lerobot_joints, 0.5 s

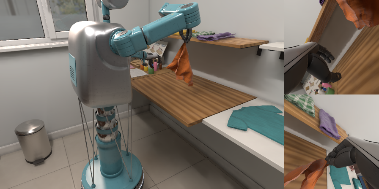R joints 119 23 -91 103 64 -102 97, 539 -104 1167, 16 -7 -98, 90 -39 18, 0, tips 14 46 124, 22 50 126, 4 47 124. L joints 46 25 -69 132 -24 -107 54, 462 116 976, 49 27 -82, -87 7 -50, 45, tips 15 -17 124, 21 -77 125, 4 -77 125. Torso joints 310. Base. Camera -279 -979 1328, 45 79 -41, 87 -50 -2
{"right_j1.pos": 118.8, "right_j2.pos": 23.1, "right_j3.pos": -90.9, "right_j4.pos": 102.7, "right_j5.pos": 64.4, "right_j6.pos": -101.7, "right_j7.pos": 97.0, "right_grip.pos": 0, "right_thumb_x.pos": 13.8, "right_thumb_y.pos": 45.6, "right_thumb_z.pos": 123.5, "right_index_x.pos": 21.9, "right_index_y.pos": 49.8, "right_index_z.pos": 125.5, "right_middle_x.pos": 3.8, "right_middle_y.pos": 46.7, "right_middle_z.pos": 123.9, "left_j1.pos": 45.7, "left_j2.pos": 25.5, "left_j3.pos": -69.4, "left_j4.pos": 132.2, "left_j5.pos": -23.9, "left_j6.pos": -107.3, "left_j7.pos": 53.6, "left_grip.pos": 47, "left_thumb_x.pos": 15.0, "left_thumb_y.pos": -17.1, "left_thumb_z.pos": 124.0, "left_index_x.pos": 20.9, "left_index_y.pos": -77.0, "left_index_z.pos": 125.3, "left_middle_x.pos": 4.2, "left_middle_y.pos": -76.8, "left_middle_z.pos": 124.8, "t1.pos": 309.9, "forward.pos": 0.0, "left.pos": 0.0, "turn_left.pos": 0.0}

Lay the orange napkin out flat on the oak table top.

{"right_j1.pos": 118.5, "right_j2.pos": 22.0, "right_j3.pos": -91.7, "right_j4.pos": 100.4, "right_j5.pos": 63.4, "right_j6.pos": -102.6, "right_j7.pos": 98.0, "right_grip.pos": 0, "right_thumb_x.pos": 20.7, "right_thumb_y.pos": 80.3, "right_thumb_z.pos": 103.3, "right_index_x.pos": 17.9, "right_index_y.pos": 23.9, "right_index_z.pos": 111.2, "right_middle_x.pos": 5.0, "right_middle_y.pos": 36.9, "right_middle_z.pos": 118.4, "left_j1.pos": 41.1, "left_j2.pos": 25.7, "left_j3.pos": -64.7, "left_j4.pos": 133.5, "left_j5.pos": -24.3, "left_j6.pos": -102.5, "left_j7.pos": 65.6, "left_grip.pos": 47, "left_thumb_x.pos": 15.1, "left_thumb_y.pos": -16.9, "left_thumb_z.pos": 124.0, "left_index_x.pos": 20.9, "left_index_y.pos": -77.0, "left_index_z.pos": 125.2, "left_middle_x.pos": 4.3, "left_middle_y.pos": -76.9, "left_middle_z.pos": 124.8, "t1.pos": 310.9, "forward.pos": 0.0, "left.pos": 0.0, "turn_left.pos": 0.0}
